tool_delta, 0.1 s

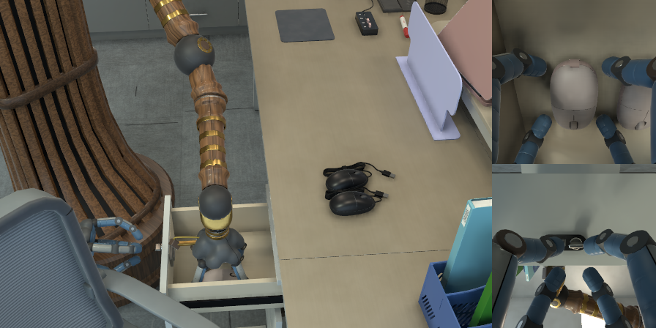R -312 1207 1011, 98 19 6, 9 -69 71, 40, tips 0 -30 179, 30 0 178, 0 30 179, -29 0 179. L -89 1277 967, 0 100 0, -75 0 66, 95, tips 0 57 178, 57 0 178, 0 -57 179, -57 0 178. Camera 1818, -1 67 74, 100 2 0

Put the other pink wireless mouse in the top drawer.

R500500500t500500499i501500500m499499500r500500500 L499500496500500500501t500500500i501500500m500499500r499500500
